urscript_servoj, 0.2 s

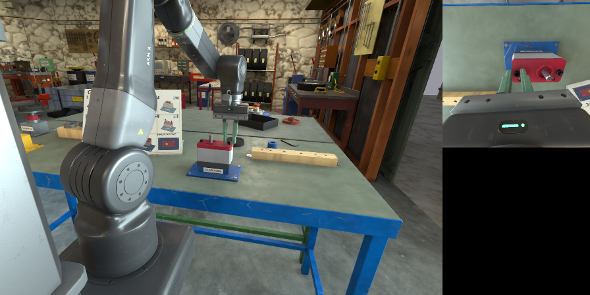R joints 16 24 98 0 59 -19, 434 -173 129, 0 0 -100, -6 100 0, 18. Torso joints 449. Base. Camera -264 -262 367, 92 15 -36, 17 -98 2
servoj([0.2755, 0.4120, 1.7089, 0.0025, 1.0228, -0.3330])
rq_move(213)
set_torso([0.449])
set_base([0.000, 0.000, 0.0000])

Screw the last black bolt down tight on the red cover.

servoj([0.2732, 0.4118, 1.7078, 0.0006, 1.0257, -0.8269])
